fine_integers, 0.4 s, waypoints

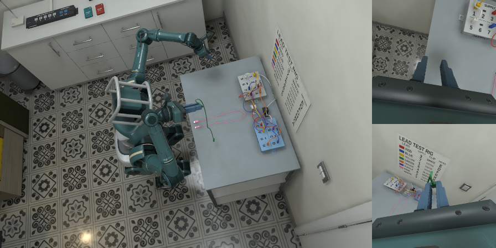R 388 -187 598, 94 15 -31, 30 -79 53, 11. L 526 358 176, 45 -1 -90, 0 -100 1, 29. Base. Camera 405 -749 1699, -7 41 -91, 97 -19 -16
38814,-18676,59840,21927,8690,16619,1082,52571,35751,17596,30510,-44,7171,2881,0,0,0

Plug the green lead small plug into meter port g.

38813,-18675,59844,21925,8689,16622,24,52570,35752,17597,30510,-44,7171,2881,0,-10,-1
